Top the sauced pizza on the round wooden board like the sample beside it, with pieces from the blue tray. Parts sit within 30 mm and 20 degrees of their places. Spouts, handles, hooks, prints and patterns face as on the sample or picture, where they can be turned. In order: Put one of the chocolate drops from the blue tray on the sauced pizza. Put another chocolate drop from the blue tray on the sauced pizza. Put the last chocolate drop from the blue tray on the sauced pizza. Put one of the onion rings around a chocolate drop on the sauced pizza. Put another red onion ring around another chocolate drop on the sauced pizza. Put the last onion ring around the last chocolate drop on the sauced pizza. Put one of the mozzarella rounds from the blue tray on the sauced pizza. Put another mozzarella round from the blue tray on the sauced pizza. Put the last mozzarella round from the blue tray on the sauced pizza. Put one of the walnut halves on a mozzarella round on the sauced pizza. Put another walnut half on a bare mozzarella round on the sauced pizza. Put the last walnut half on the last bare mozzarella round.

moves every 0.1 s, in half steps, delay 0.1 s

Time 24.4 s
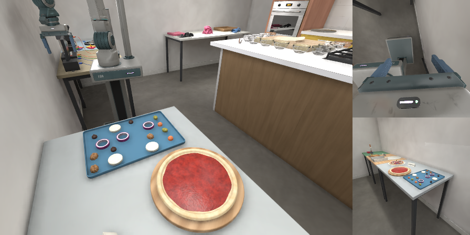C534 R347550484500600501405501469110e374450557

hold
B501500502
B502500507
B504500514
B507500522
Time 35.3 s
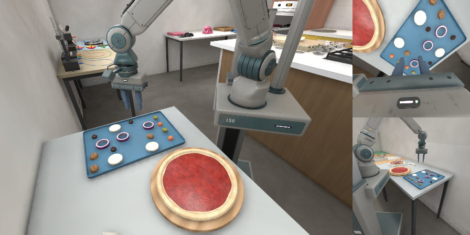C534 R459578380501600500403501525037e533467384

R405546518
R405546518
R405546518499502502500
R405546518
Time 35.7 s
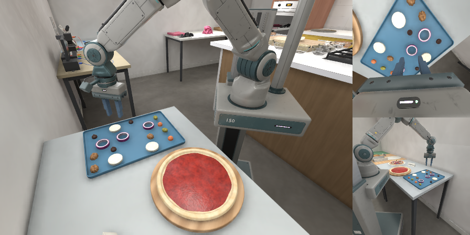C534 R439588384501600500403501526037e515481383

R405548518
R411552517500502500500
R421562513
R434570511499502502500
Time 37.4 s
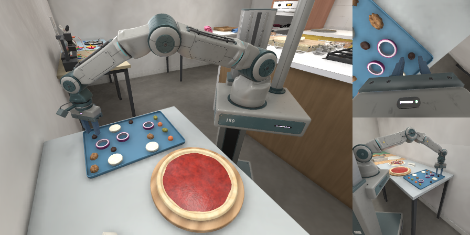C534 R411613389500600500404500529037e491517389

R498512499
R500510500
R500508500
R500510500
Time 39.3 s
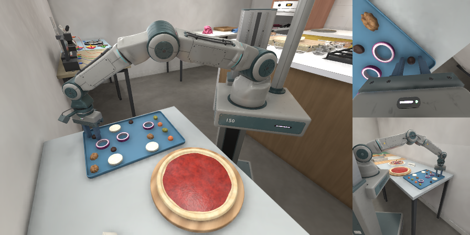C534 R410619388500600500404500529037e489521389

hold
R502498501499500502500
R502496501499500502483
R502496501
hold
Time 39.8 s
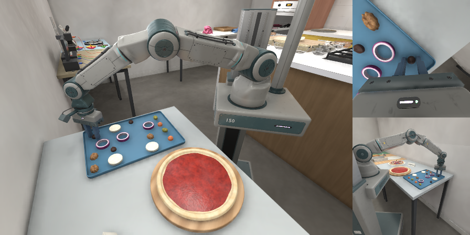C534 R410618389499600500404500529022e490520389

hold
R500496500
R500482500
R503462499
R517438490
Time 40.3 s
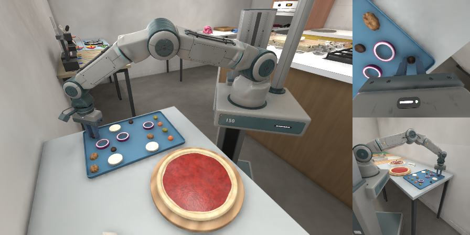C534 R410617389500600500404500529022e490519389

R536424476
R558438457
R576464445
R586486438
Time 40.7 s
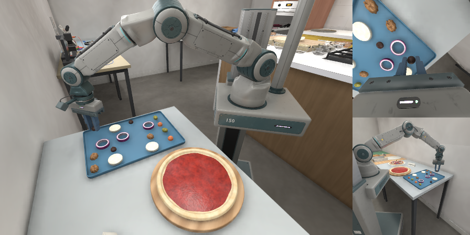C534 R418603384499600499404499529023e497505385

R589494437
R589498437
R587500436
R587500436e553464461
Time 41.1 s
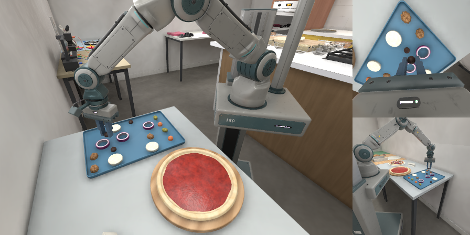C534 R437601370499600500404499529022e509491377

R589500437e555468462
R589500437e554470467
R587500436498500499500e552472470
R587500436
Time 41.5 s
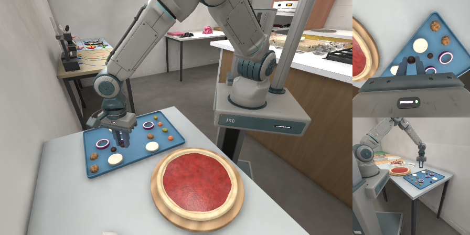C534 R456601356499600500404499529022e521484369

R587500436
R590500436
R588500435
R589500437
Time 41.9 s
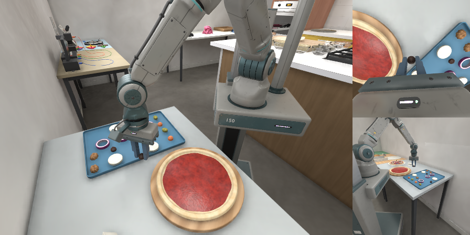C534 R475601342499600499404499529022e533479363

R586502438
R586510438
R578520442
R556530461
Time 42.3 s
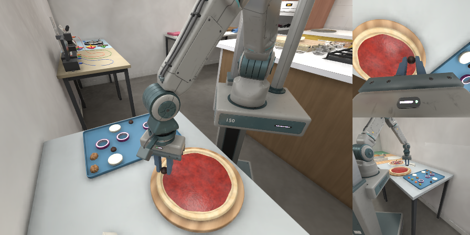C534 R494602329499600500404499529022e544476357

R529534479
R510522492
R502508497
hold
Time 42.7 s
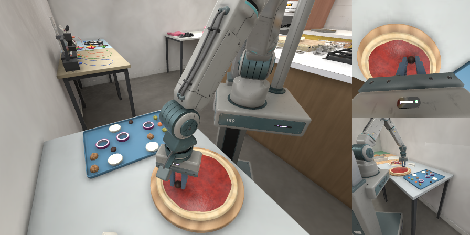C534 R502608323499600500404499529022e547479353

hold
hold
R501502503
R501506503501500498500
R499510502
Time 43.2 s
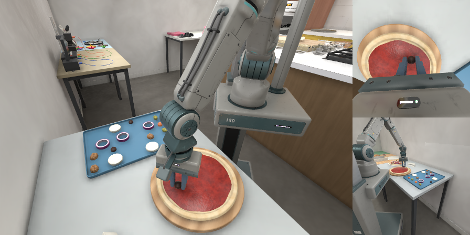C534 R502608323499600500404500529022e546479353

R498510499
R500510500
R500510500
R500510500
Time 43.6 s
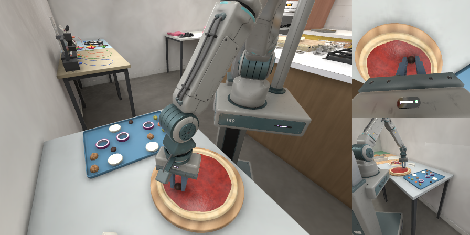C534 R502611323500600500404500529022e545481352

R500508500
R500506500
R500506500
hold
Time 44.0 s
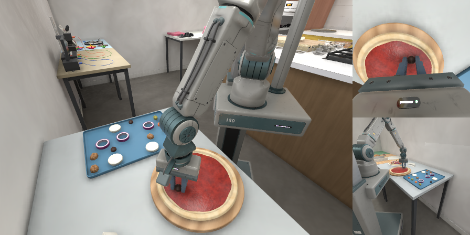C534 R502613323500600500404500529022e545482351

R500504500
R500504500
R500504500
R500500500
hold
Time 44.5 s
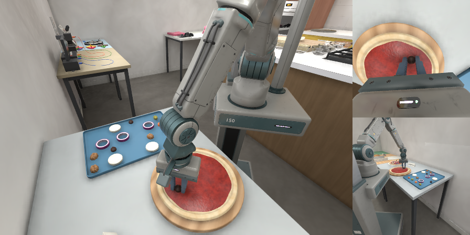C534 R502613323500600500404500529022e544482351

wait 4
R500500500500500500511
R500498500
R500482500
R495464504
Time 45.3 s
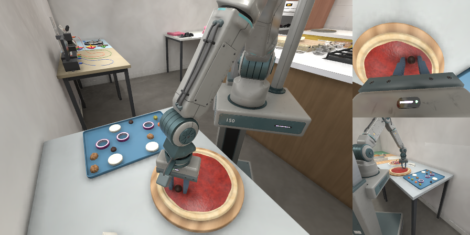C534 R502613323500600500404500529033e544482351

R475450519
R451446537
R429460554
R417482562500500500503
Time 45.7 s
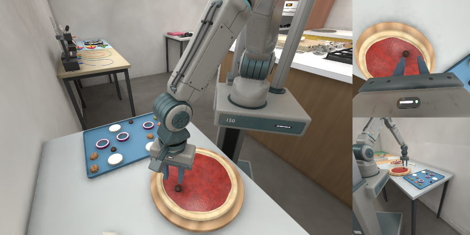C534 R496603327500600500404500529033e545477356

R412496565
R412500565
R412500565
R410500564
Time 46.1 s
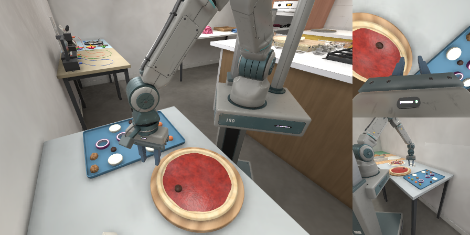C534 R478601341500600500404500529036e534478363

R410500564
R412500565e449526525
R412502565e449530525
R413506564e445534528
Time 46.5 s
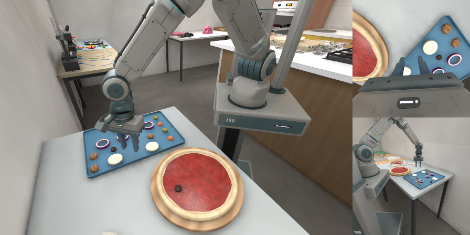C534 R458601355500600500404501529036e522483370

R417524562e441544525
R428540555
R455548534
R478544514
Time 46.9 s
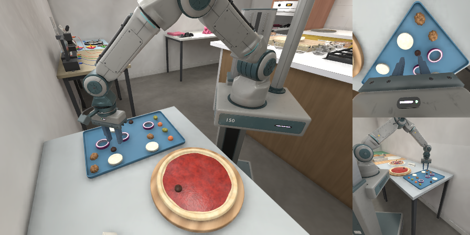C534 R441606368501600500404501529036e509492375

R494526501
R500508500
hold
hold
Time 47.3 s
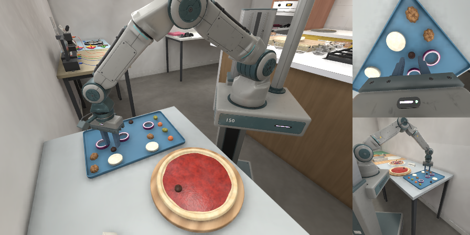C534 R438612370500600500404501529036e505497376

R498510496502494501500
R495520494502488501500
R496526495500490500500
R498524499500494500500
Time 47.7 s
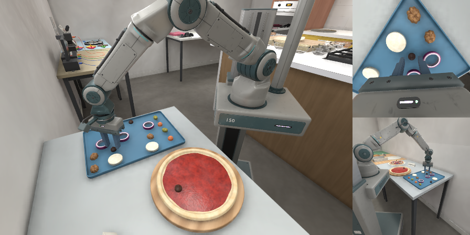C534 R438614369500600500403500524036e505498375

R500516500
R500508500
R500504500
hold
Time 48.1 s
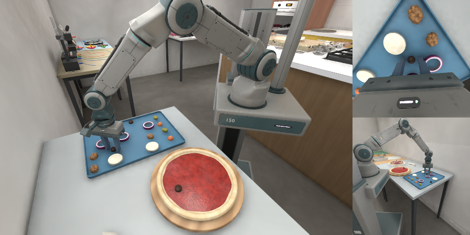C534 R437618369500600500402500522036e503500375

R501500498500500500484
hold
hold
hold
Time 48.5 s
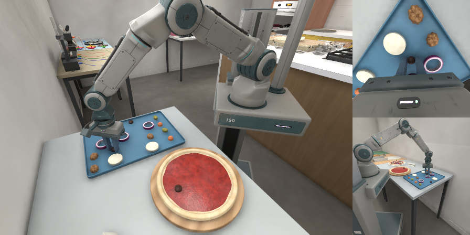C534 R438618369500600500402500522022e503501375

R500496500
R500484500
R503468499500502500500
R513444495500512500500
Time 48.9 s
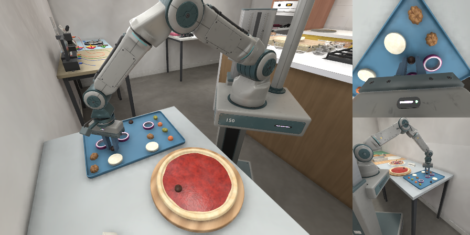C534 R438616369500600500402500522022e504500376

R528428488500522500500
R555436477500528500500
R577456465500530500500
R589478459500530500500
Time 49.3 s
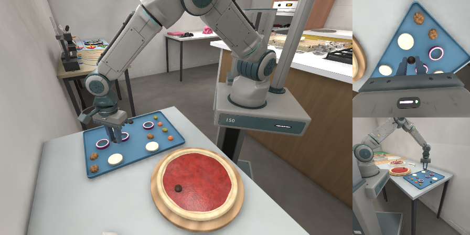C534 R446603365500600500407500538022e512489374

R593492457500530500500
R594500458498530499500
R595500456498530499500e563474468
R595500456501530498500
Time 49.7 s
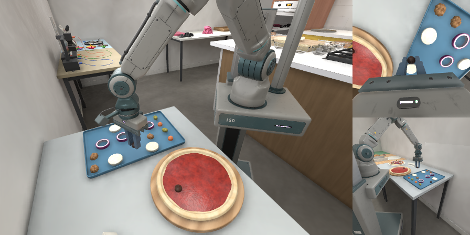C534 R466601356499600500419500558022e526480368

R595500456501530498500
R593500457498530499500
R594502458498530499500
R595502456500530500500
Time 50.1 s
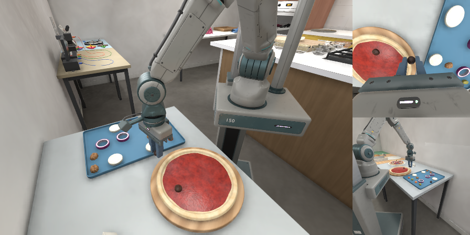C534 R487601346500600500434500575022e540475362

R595500456500530500500
R594500455499530497500
R593500457499530497500
R593500457500530500500
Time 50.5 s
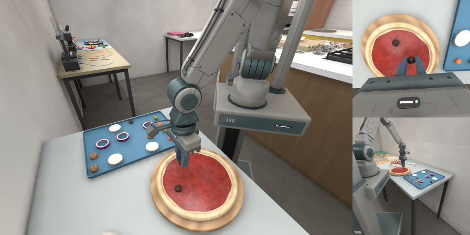C534 R507601337500600500453500588022e554472358

R594502458500530500500
R591512458498532499500
R582524462498532499500e560514473
R557532474500530500500e543520469
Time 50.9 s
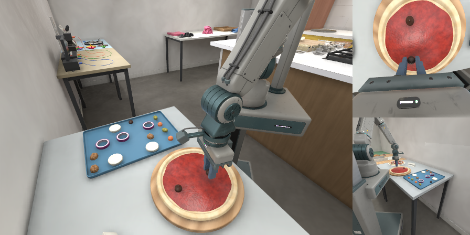C534 R527603328500600500475500597022e568471355

R531532487501528498500
R511520495500518500500
hold
hold
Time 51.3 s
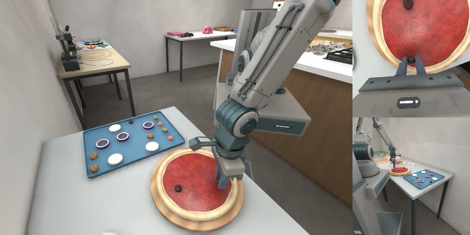C534 R533608325499600500491500600022e574475349

hold
hold
hold
R499508502499500497500
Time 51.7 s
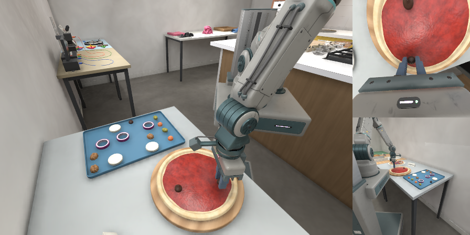C534 R533608325499600500491500600022e574475349

R498516503
R499520502
R502518501
R500514500
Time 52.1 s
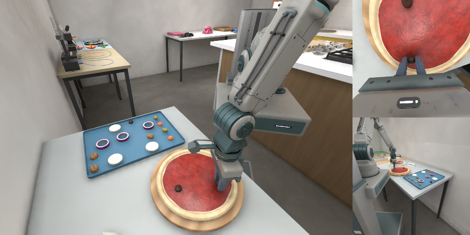C534 R533611325500600500491500600022e572476348

R498508499500500500511
hold
R500500500
hold
R500498500
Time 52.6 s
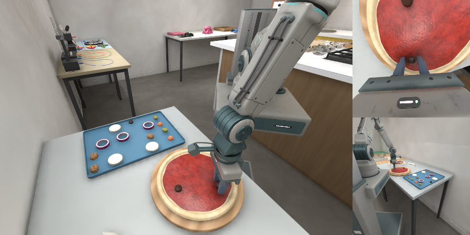C534 R533613325500600500491500600033e571478347

R500482500
R497464505
R479452524500510500500
R456448547500520500500
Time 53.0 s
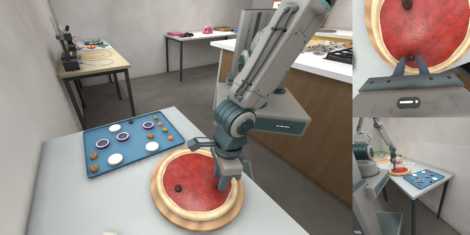C534 R532608326500600500492500600033e573475349

R437462564500524500500
R428484574500526500500
R422496578501526498500
R421500579501526498500
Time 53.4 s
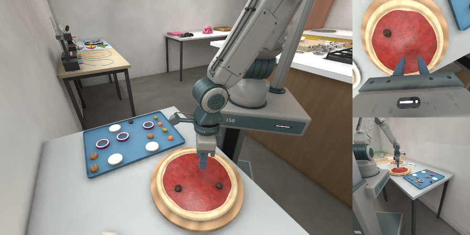C534 R518601340501600500510500599033e567470356

R423502581500526500500
R426502580500526500500
R424500579502526501500e447512507
R424500579502528501500e447516507
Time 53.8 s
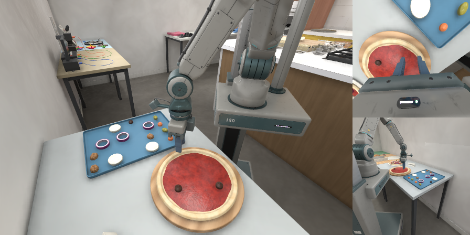C534 R502601358501600499530500596033e554471360

R424500579500526500500e442518511
R423500581500526500500e439520514
R422500578502526501500
R424502579502526501500
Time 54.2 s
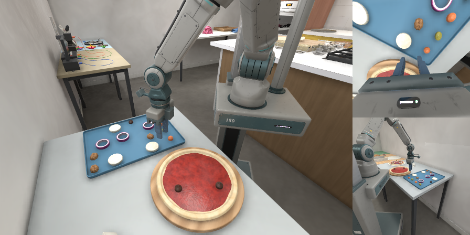C534 R485602375501600499548500588033e541474362

R424500579500526500500
R424500579500526500500
R424500579502526501500
R424500579502526501500
